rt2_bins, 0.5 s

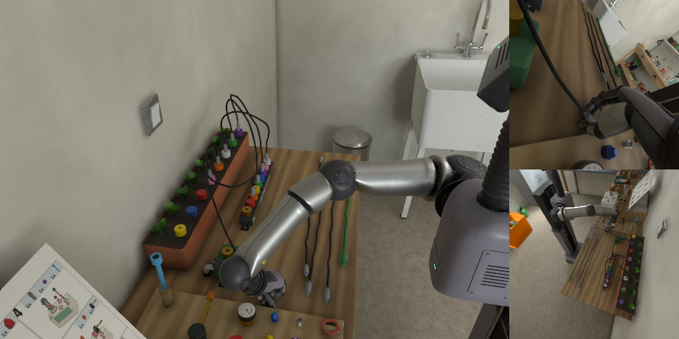R 477 28 15, 6 -5 -100, -65 -76 0, 21, tips 13 22 104, 20 56 105, 5 56 105, -8 34 55. Base. Camera 325 628 808, 23 -80 -56, -97 -24 -5

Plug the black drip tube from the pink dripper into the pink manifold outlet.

0 128 128 128 128 128 128 217 128 132 128 128 125 128 128 124 128 128 128 128 128 128 128
